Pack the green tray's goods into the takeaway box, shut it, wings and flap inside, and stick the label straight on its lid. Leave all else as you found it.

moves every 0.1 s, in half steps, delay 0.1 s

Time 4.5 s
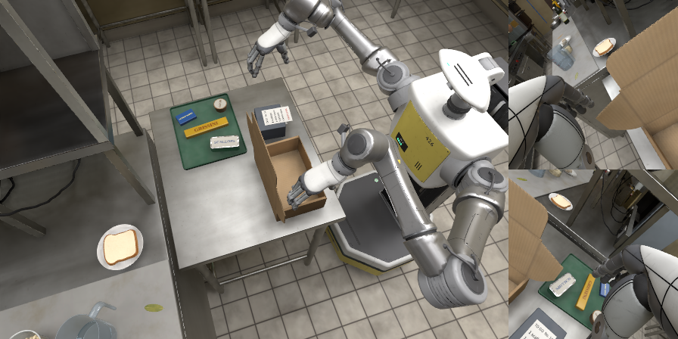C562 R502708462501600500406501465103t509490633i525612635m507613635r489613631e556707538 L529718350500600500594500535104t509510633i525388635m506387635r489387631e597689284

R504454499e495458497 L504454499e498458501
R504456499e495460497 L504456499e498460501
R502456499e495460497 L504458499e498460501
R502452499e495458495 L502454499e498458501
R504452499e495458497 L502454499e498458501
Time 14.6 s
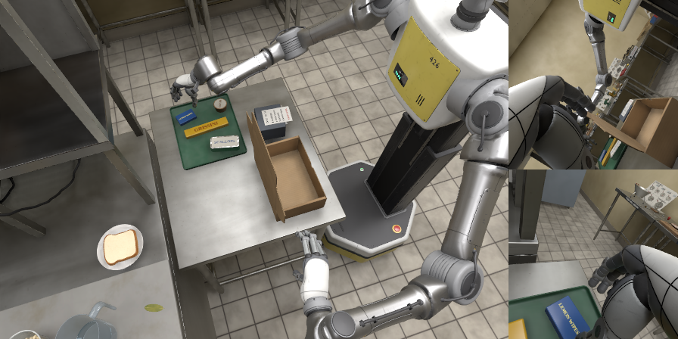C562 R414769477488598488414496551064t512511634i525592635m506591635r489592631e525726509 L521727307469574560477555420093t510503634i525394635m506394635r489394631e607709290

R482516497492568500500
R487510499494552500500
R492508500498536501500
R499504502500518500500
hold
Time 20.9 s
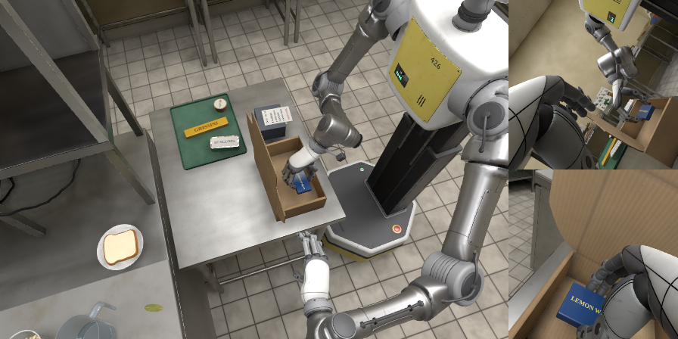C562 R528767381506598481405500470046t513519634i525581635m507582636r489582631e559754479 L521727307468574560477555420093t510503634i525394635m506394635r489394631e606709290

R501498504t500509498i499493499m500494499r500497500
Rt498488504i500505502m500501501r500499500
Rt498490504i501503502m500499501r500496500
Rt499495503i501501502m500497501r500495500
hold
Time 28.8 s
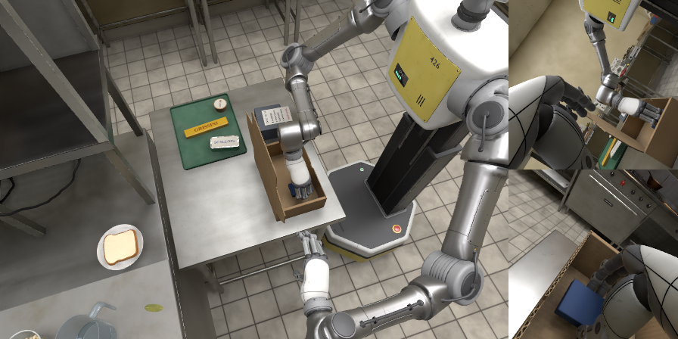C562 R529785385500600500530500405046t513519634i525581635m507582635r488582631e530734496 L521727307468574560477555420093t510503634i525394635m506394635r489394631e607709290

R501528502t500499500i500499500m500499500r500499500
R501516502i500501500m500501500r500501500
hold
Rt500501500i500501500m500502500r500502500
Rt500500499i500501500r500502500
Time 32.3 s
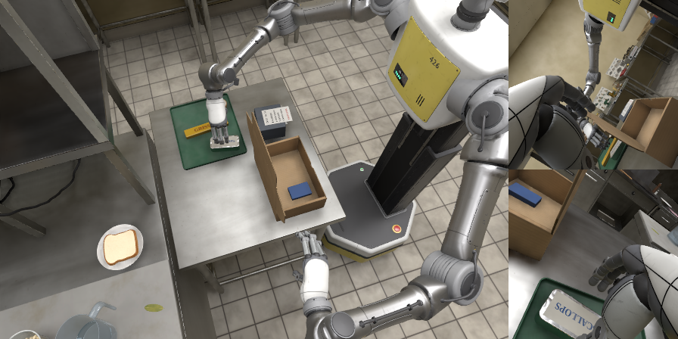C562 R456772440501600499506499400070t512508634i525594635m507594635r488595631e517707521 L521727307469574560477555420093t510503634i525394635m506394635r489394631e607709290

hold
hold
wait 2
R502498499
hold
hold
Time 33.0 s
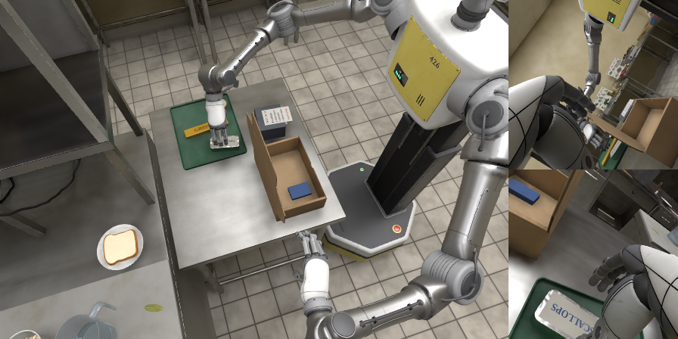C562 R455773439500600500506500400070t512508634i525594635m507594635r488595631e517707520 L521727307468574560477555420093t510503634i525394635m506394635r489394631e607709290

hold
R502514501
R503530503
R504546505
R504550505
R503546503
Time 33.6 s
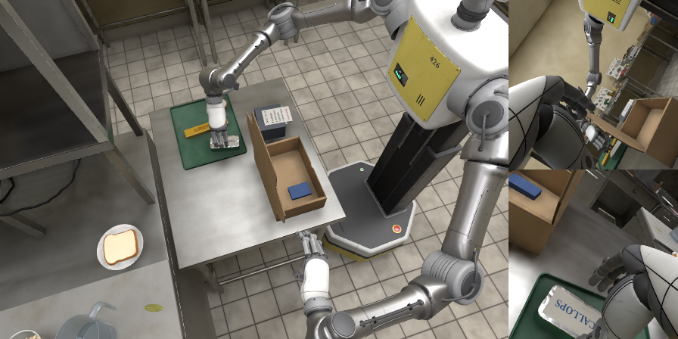C562 R455777440500600500506500400070t512508634i525594635m507594635r488595631e518710519 L521727307468574560477555420093t510503634i525394635m506394635r489394631e607709290

R501534502500502500500t500503500i500498500m500498500r500498500e497510480
R502528501t501506500i500495500m500495500r500495500
R501522502500500500500i500495500
R502518501t501505500i500495500m500495500r500495500
R502510501t501504500i500495500m500495500r500495500
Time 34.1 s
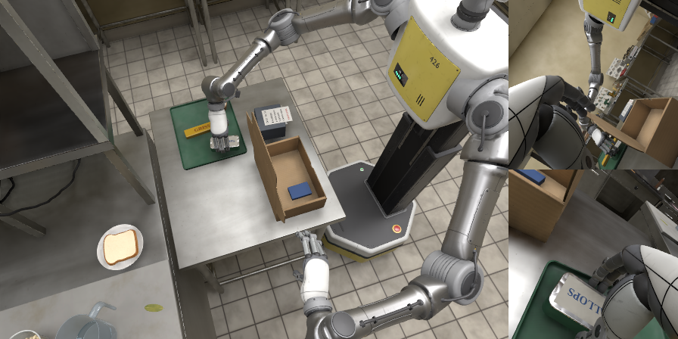C562 R456787440500600500506500400063t512512634i525591635m507591635r488591631e518713515 L521727307468574560477555420093t510503634i525394635m506394635r489394631e607709290

R502506501t501504500i500499500m500495500r500495500
Rt500499500i500501500m500499500r500495500
Rt500507500i500496500m500499500r500499500
Rt501515498i499491499m500497499r500498500
Rt501521497i499488499m500494499r500497499
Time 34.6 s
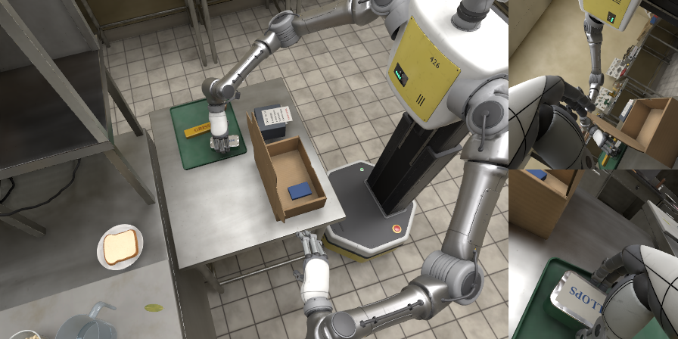C562 R456790440500600500506500400056t513515634i525587635m507587636r488586632e518714514 L521727307468574560477555420093t510503634i525394635m506394635r489394631e607709290

Rt501519497i499490499
R503492503t501520497i499488499m500492499r500496500
R504478505t501520497
R508462512t501520497
R515448523t501520496r500496499
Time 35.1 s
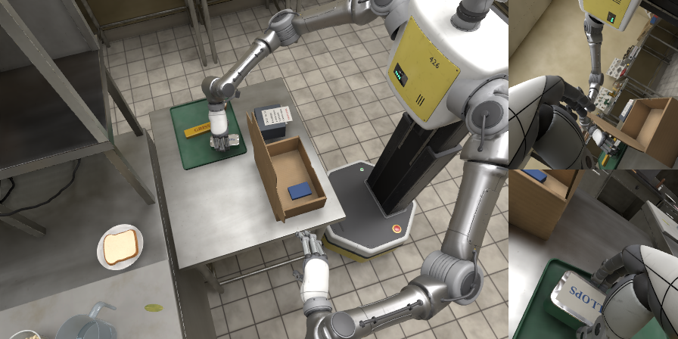C562 R456787440500600500506500400051t513517634i525584636m507585635r488585632e519713516 L521727307469574560477555420093t510503634i525394635m506394635r489394631e607709290

R528438540500498500500t501520496
R541432557499494498500t501521496
R561434568498490499500t501521496
R583440574497486497500t501520496
R603450565497484497500t501520496e546456589
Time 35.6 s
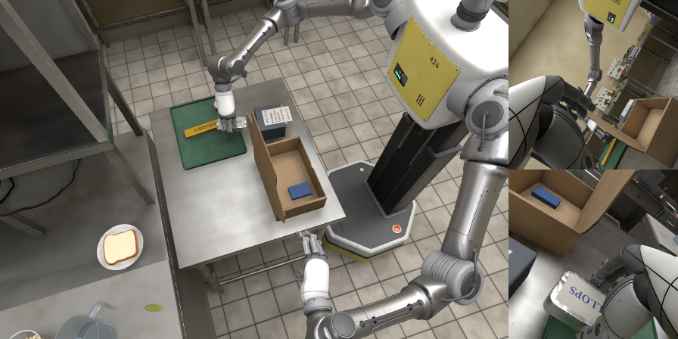C562 R466772453500600499511499401051t513517634i525584636m507584635r488584631e523705532 L521727307469574560477555420093t510503634i525394635m506394635r489394631e607709290

R618460544499484496500t501520496
R627472508499484496500t500521496
R624482468499486496500t500521496
R609488428501488498500t500521496
R587490397502490499500t500521496
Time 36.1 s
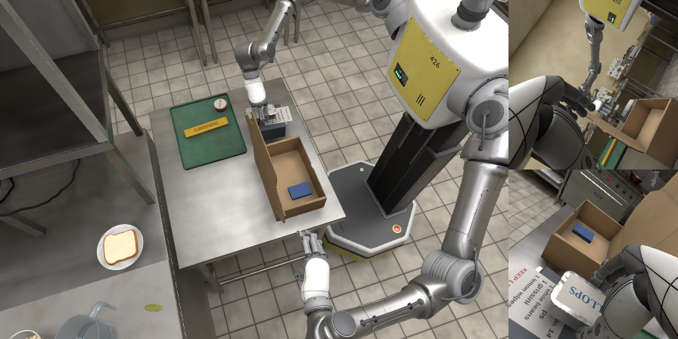C562 R496764456501600499524499403050t513517634i525584636m507584635r488584631e535697551 L521727308468574560477555420093t510503634i525394635m506394635r489394631e607709290

R566492378t500520496
R549494372500496500500t500520496
R537498371499496502500t500521496
R529502372t500521496
R523510388t500520496
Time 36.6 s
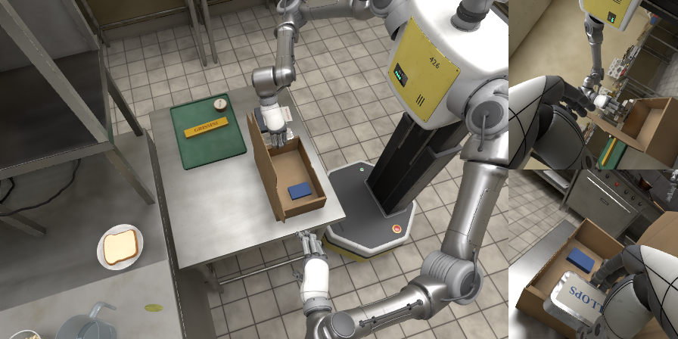C562 R509764424500600500529500404050t513517634i525584636m507584635r488584631e527710533 L521727307469574560477555420093t510503634i525394635m506394635r489394631e606709290

R517518419t500520496
R509518456t500520496
R504508484t500520496
Rt500520496
R502498506500500500500t500520496i500489498
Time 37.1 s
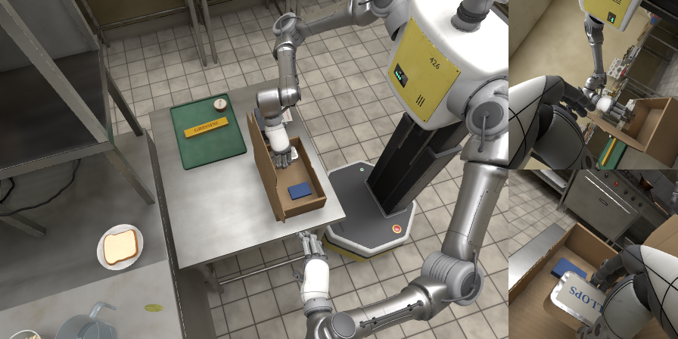C562 R512767408500600500529500404051t513517634i525584636m507584635r488584631e523718517 L521727307468574560477555420093t510503634i525394635m506394635r489394631e607709290

Rt499520496
R501498502t499521496
R501508502498498501500t499521497m499494499
R499528504t499521497
R500550506500498500500t499521497
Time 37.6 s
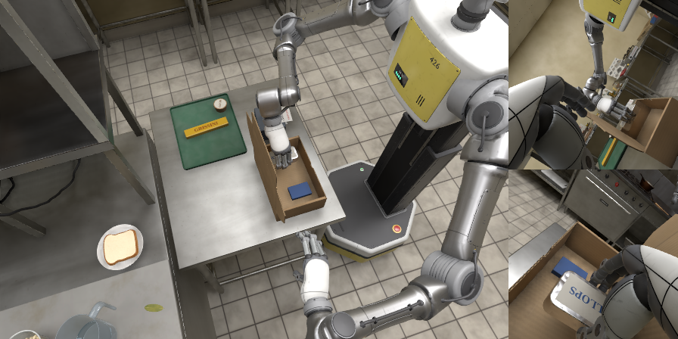C562 R512769409500600500530500404051t513517634i525584635m507584635r488584631e523719517 L521727307468574560477555420093t510503634i525394635m506394635r489394631e607709290

R499568504t499521496
R501574504t499521496
R501568502t499521496
R501552502t499521496
R503536503t499521496
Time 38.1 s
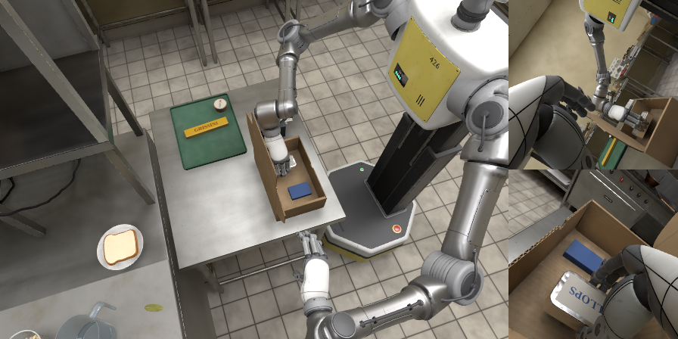C562 R511786409500600500530500405051t513517634i525584635m506584635r488584631e527725515 L521727307468574560477555420093t510503634i525394635m506394635r489394631e607709290

R503522503t499511498i499495499m500497499r500499500
R501510502t500500501i500499500m500499500r500499500
R501502502t500499500i500501500m500501500r500501500
hold
Rt500501500i500501500m500501500r500502500
Rt500500499i500501500m500502500
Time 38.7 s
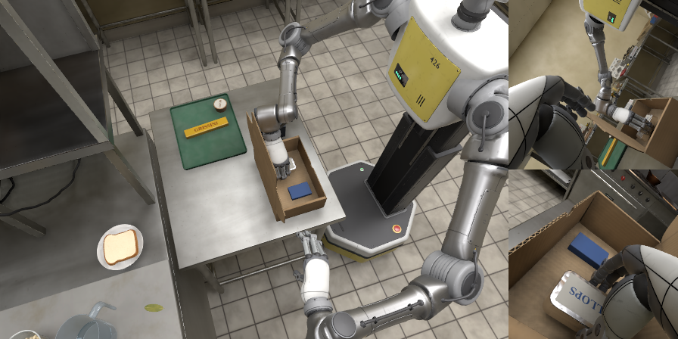C562 R511790409500600500530500405055t513514634i525585635m506586636r488585631e529727514 L521727307468574560477555420093t510503634i525394635m506394635r489394631e607709290

Rt499497500i500505500m500505500r500505500
Rt499496500i500506500m500505500
Rt500497500i500504500m500503500
R501500504t500499500i500501500
Rt500501500i500499500
hold
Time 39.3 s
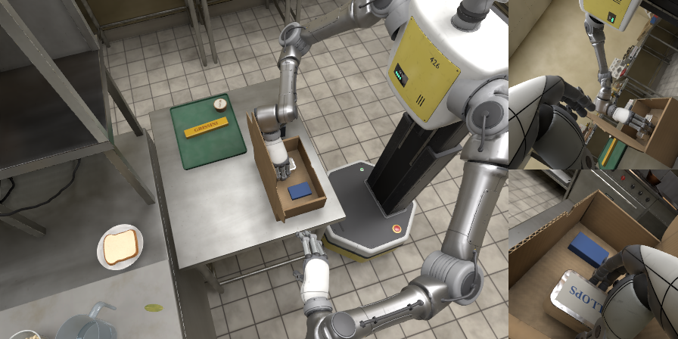C562 R511790409500600500530500405064t512510634i525591635m506591636r488590631e529727515 L521727307468574560477555420093t510503634i525394635m506394635r489394631e607709290

hold
R502486501
R504472501
R504450501
R503432503t500498500i500502500m500501500r500502500
R503406510t499496500i500504500m500504500r500505500
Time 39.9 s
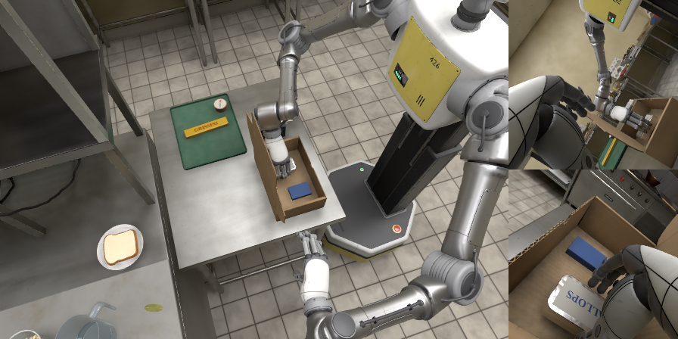C562 R512785409500600500530500405063t512511634i525590635m506591636r488590631e528725516 L521727307468574560477555420093t510503634i525394635m506394635r489394631e607709290

R503390524
R505394557498500499500
R506416590
R504454617498500499500
R494486626496500501500
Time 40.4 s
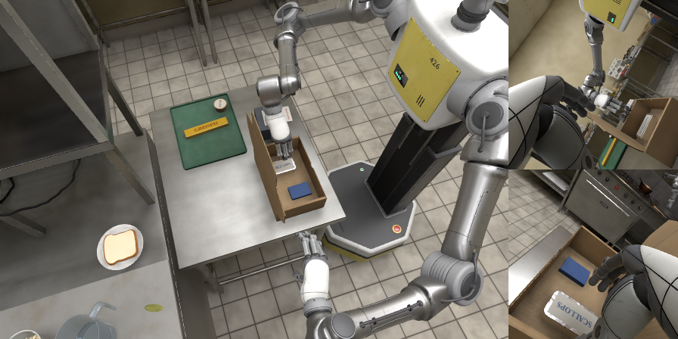C562 R512761419499600499530499405070t512508634i525594635m506594635r488595631e525712528 L521727307469574560477555420093t510503634i525394635m506394635r489394631e607709290

R478510629494502502500
R460518625495502504500
R438522613493502506500
R421520597494504510500
R409518582496506514500
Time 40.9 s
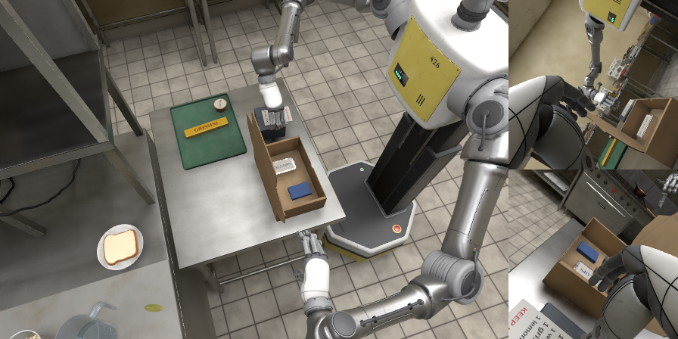C562 R507761448497600494529495404070t512508634i525594635m506595635r488595631e537697553 L521727308468574560477555420093t510503634i525394635m506394635r489394631e606709290

R400514574497506518500
R395514569498506521500
R394512565499506525500
R393512563501506527500
R395514564501506527500
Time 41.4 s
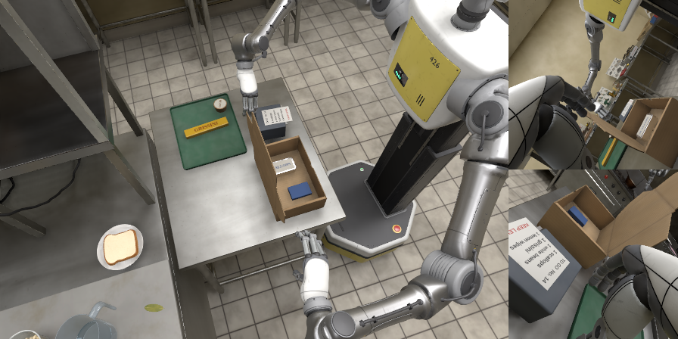C562 R480766468482598490525494403070t512508634i525594635m506595635r488595631e540694556 L521727307468574560477555420093t510503634i525394635m506394635r489394631e606709290

R397516570501506527500
R403520571500506523500
R426520556500504515500
R453518538
R478512519503500503500
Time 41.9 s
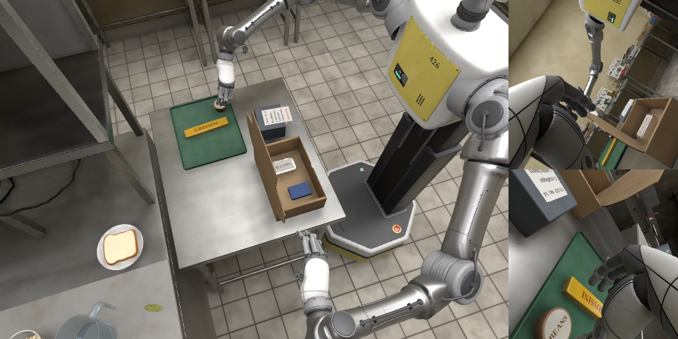C562 R451771487461592490521498402070t512508634i525594635m506595635r488595631e538699552 L521727308468574560477555420093t510503634i525394635m506394635r489394631e607709290

hold
R502498499
hold
R502500501
R504514501
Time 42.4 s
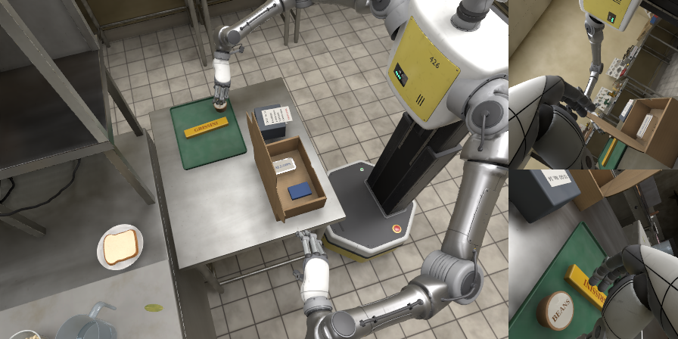C562 R448772489460591491521500402070t512508634i525594635m506595635r488595631e537700551 L521727308468574560477555420093t510503634i525394635m506394635r489394631e607709290

R504530501
R506544500
R507550502
R507546502
R504534501t500502500i500498500m500498500r500498500
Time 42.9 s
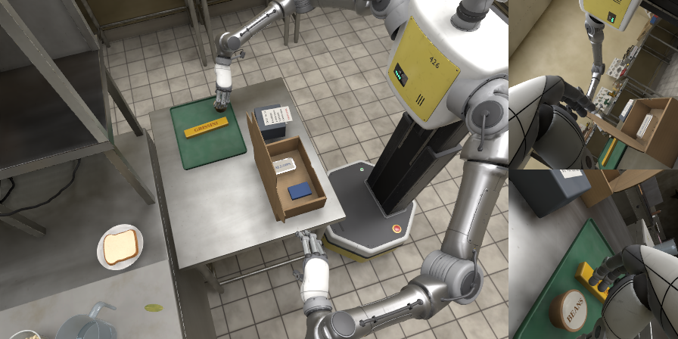C562 R449781489461591491521500402070t512508634i525594635m506595635r488595631e537705548 L521727308468574560477555420093t510503634i525394635m506394635r489394631e607709290

R504526499t501505500i500495500m500495500r500495500
R502524501i500495500m500495500r500495500
R502518499t501504500i500495500m500495500r500495500
R502512499t501504500i500495500m500495500r500495500
Rt501504500i500495500m500495500r500495500
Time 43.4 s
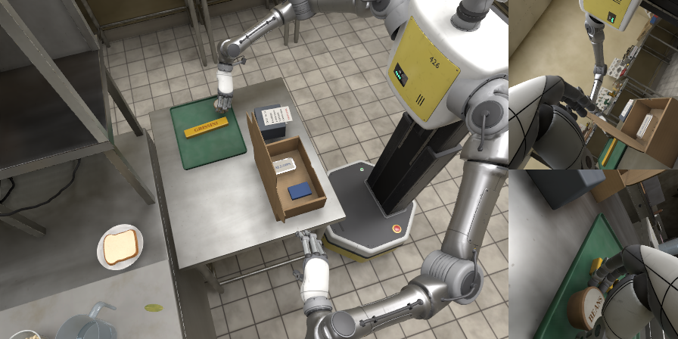C562 R449788489460591491521500402061t512512634i525589635m506590636r488590631e537710545 L521727308468574560477555420093t510503634i525394635m506394635r489394631e607709290

R502500501t501504500i500495500m500495500r500495500
Rt501504500i500495500m500499500r500495500
Rt500499500i500495500r500495500
R502498499t500503500i499499500m500498499r500495500
Rt501511499i499495499m500495499
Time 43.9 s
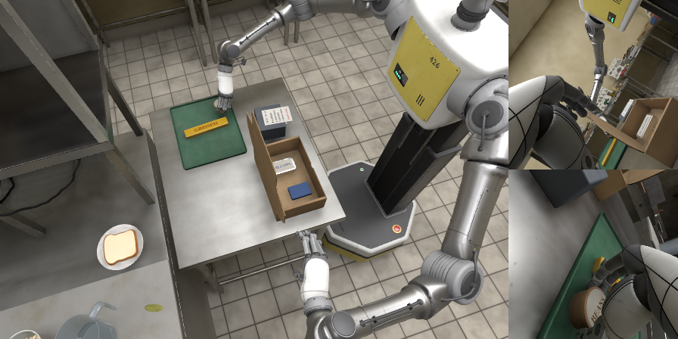C562 R449790490460591491521500402052t513515634i525582636m506586636r488582631e537710545 L521727308468574560477555420093t510503634i525394635m506394635r489394631e607709290

Rt501520497i499492498m500494499
R501498498t501522496i499490498m500494499
Rt501521496i499489498m500492498r500497500
Rt501520496i499488498
Rt501520496
Rt501520497r500497499
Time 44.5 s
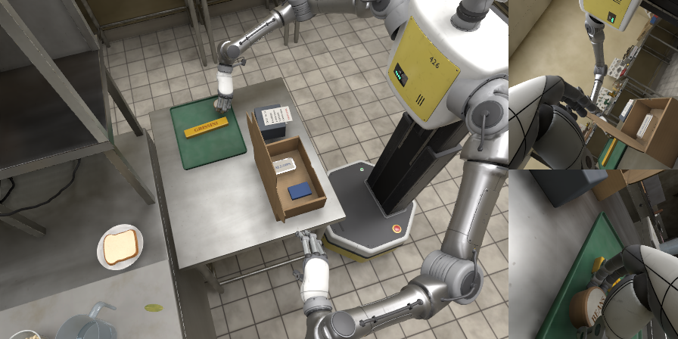C562 R449790489460591491521500402049t513517634i525581635m506584635r488578631e537710545 L521727308469574560477555420093t510503634i525394635m506394635r489394631e607709290

R504490499t501521497m500492499
R508476498500502500500t501521497e496484507
R517464493t501521497m500493499
R529454484t501521496
R549450468t501521496
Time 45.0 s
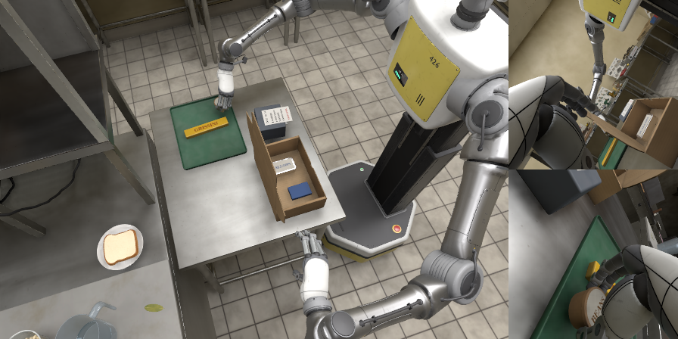C562 R451785488460591492520500402049t513517634i525581635m507584635r488578631e538707548 L521727308469574560477555420093t510503634i525394635m506394635r489394631e607709290

R569444450500498500500t501521496
R588446434t501521496
R597450425t501521496
R602456418498498499500t501521496
R600460412498496499500t501521496r501498500
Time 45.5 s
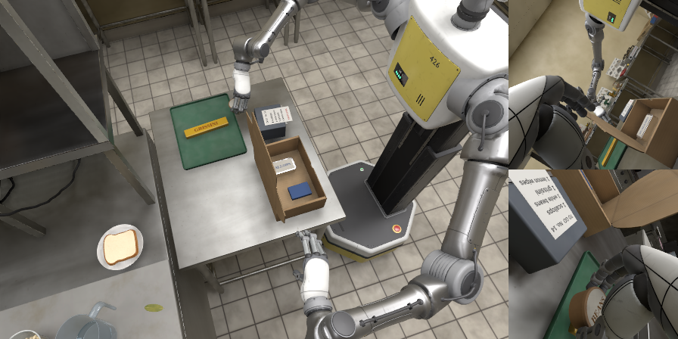C562 R471772473460591492521501402049t513517634i525581635m507584635r488578631e544699557 L521727308469574560477555420093t510503634i525394635m506394635r489394631e607709290

R597466409499496498500t501521496
R592472406499496498500t501521496
R584476400498496499500t501521496r500497499
R576480394498496501500t501521496
R566484386498496501500t501521496
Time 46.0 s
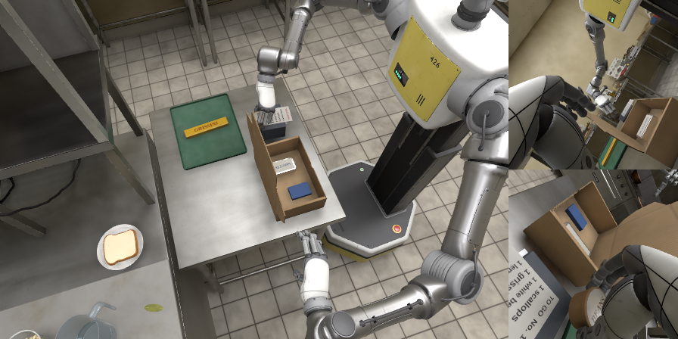C562 R494764448461592491524500403049t513517634i525581635m507584636r489578631e546707554 L521727307469574560477555420093t510503634i525394635m506394635r489394631e606709290

R556488381498494501500t501521496
R546494375t500521496e467582391
R538496369500496500500t500521496e466576377
R533496364498496501500t500521496i499489498e465564367
R527496366t500521496e469548365
